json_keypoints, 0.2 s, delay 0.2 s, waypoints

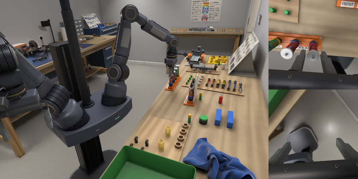R 310 -378 255, 0 1 -100, -39 -92 -1, 110. L 233 522 113, 0 0 -100, 31 -95 0, 37. Base. Camera 854 -449 589, -64 62 -45, 72 69 -7
{"right": {"points": [309.4, -379.1, 374.8, 334.8, -318.3, 255.3, 284.5, -438.2, 254.3]}, "left": {"points": [233.6, 521.7, 232.7, 242.1, 494.4, 112.7, 224.5, 548.7, 112.7]}, "base": [0.0, 0.0, 0.000]}

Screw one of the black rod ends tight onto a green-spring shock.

{"right": {"points": [309.9, -380.0, 374.4, 335.2, -319.1, 254.9, 285.0, -439.0, 253.9]}, "left": {"points": [234.1, 522.3, 241.1, 242.9, 494.7, 121.2, 225.3, 548.9, 121.0]}, "base": [-0.1, 0.1, 0.000]}
